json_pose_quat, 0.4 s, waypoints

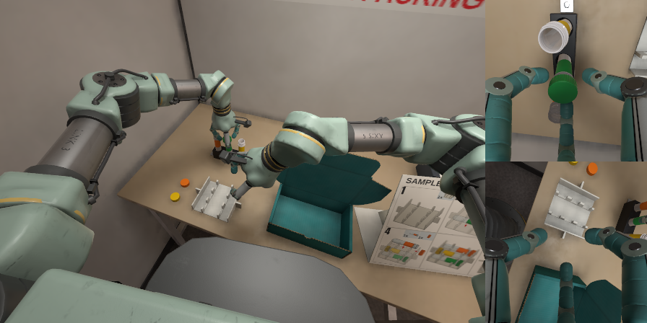R 385 76 241, 13 48 -87, 96 -27 0, 51, tips 0 -34 147, 29 17 146, -29 17 146. L 642 183 135, 12 -2 -99, -93 -35 -10, 46, tips 0 30 146, 27 -16 147, -27 -15 146. Base. Camera 103 15 667, 63 12 -77, 19 -98 0
{"right": {"position": [0.385, 0.076, 0.241], "rotation": [0.157, -0.772, -0.581, -0.205], "gripper": 0.051, "thumb": [0.000, -0.034, 0.147], "index": [0.029, 0.017, 0.146], "middle": [-0.029, 0.017, 0.146]}, "left": {"position": [0.642, 0.183, 0.135], "rotation": [0.024, -0.820, 0.569, -0.054], "gripper": 0.046, "thumb": [0.000, 0.030, 0.146], "index": [0.027, -0.016, 0.147], "middle": [-0.027, -0.015, 0.146]}, "base": [0.000, 0.000, 0.000]}

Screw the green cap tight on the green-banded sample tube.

{"right": {"position": [0.385, 0.077, 0.241], "rotation": [0.156, -0.772, -0.581, -0.206], "index": [0.029, 0.017, 0.147], "middle": [-0.029, 0.017, 0.147]}, "left": {"position": [0.641, 0.183, 0.135], "rotation": [0.009, -0.940, 0.335, -0.057]}, "base": [0.000, 0.001, 0.000]}
